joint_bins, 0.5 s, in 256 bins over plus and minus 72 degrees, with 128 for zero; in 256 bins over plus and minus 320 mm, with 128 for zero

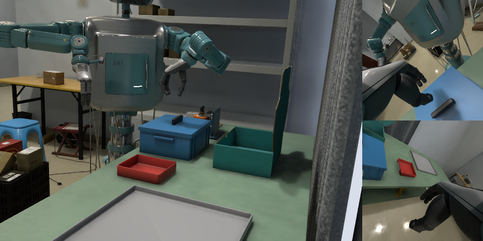R joints 91 59 -96 138 43 -79 85, 422 -202 983, 0 0 -100, 100 0 0, 60, tips 15 9 124, 21 84 125, 4 84 125. L joints 72 30 -54 85 103 -102 -75, 452 133 1020, 2 -1 -100, 63 78 1, 33, tips 15 -23 125, 21 -71 125, 4 -71 125. Torso joints 329. Base. Camera 1769 -268 1229, -92 31 -23, 30 95 5

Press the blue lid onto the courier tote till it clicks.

128 128 128 128 128 128 128 160 128 128 128 128 128 128 128 128 128 128 130 129 134 130 128 133 107 128 128 128 128 128 128 128 128 128 128 128 128 128
